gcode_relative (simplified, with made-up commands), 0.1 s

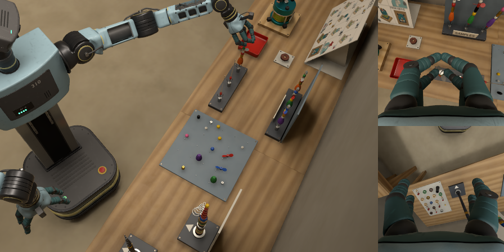R 500 -172 1132, 0 0 -100, 0 100 0, 112, tips 19 -66 131, 19 66 131, -19 66 131, -19 -66 131. L 381 838 1021, 58 32 -74, 49 -87 0, 0, tips 19 7 130, 19 -6 130, -19 -11 131, -19 13 131. Base. Camera 966 -86 2239, -32 34 -88, 66 75 5

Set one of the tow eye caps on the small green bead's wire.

T2 G91 G1 X0.0 Y0.0 Z-0.8 A0.0 B0.0 C0.0 S0.5
